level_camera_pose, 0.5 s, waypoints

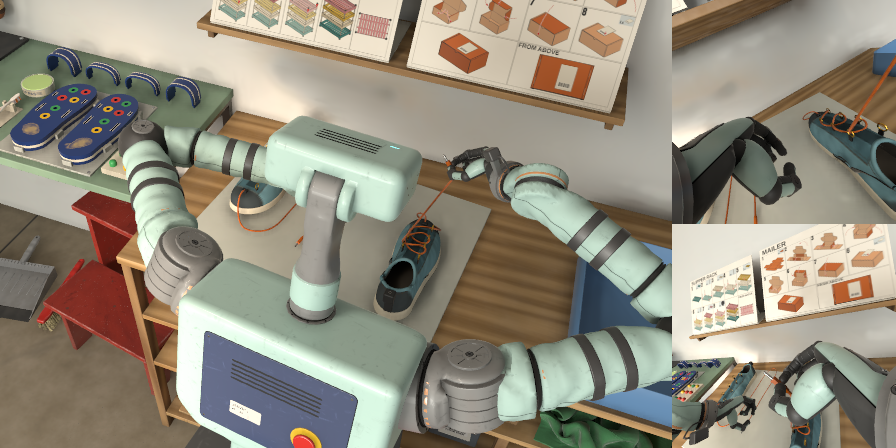R 233 731 902, -80 50 34, 42 5 91, 0, tips 15 31 91, 16 45 92, 6 37 53. L 80 962 1017, 35 92 -15, -39 0 -92, 6, tips 15 -26 90, 15 -52 92, 6 -37 62. Base. Camera 1123, 4 70 72, 100 -5 0
R558683476420550534542505591000t500500500i500500500m500500500 L520741504535592485461500408006t500500500i500500500m500500500 B500500500

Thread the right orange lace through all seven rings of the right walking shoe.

R561680473421550535542504590000t502516490i503486490m500500501 Lt500501500
